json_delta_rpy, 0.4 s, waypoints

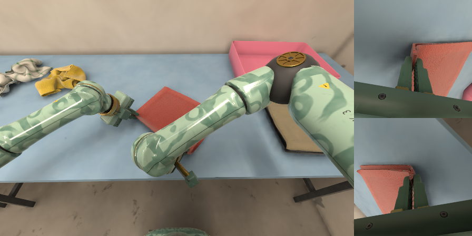R 391 -26 34, 42 -35 -83, -65 53 -55, 5. L 546 169 31, 41 -33 -85, 65 -54 53, 6. Base. Head 0 52. Camera 175 0 485, 62 0 -79, 0 -100 0

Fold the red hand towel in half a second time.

{"right": {"position": {"x": -5.5, "y": 4.2, "z": -3.9}, "rotation": {"roll": 0.2, "pitch": 0.3, "yaw": 0.0}, "grip": 0.02}, "left": {"position": {"x": -5.2, "y": 5.0, "z": -4.2}, "rotation": {"roll": 0.1, "pitch": 0.2, "yaw": 0.0}, "grip": 0.04}, "head": {"pan": 0.0, "tilt": -0.1}}
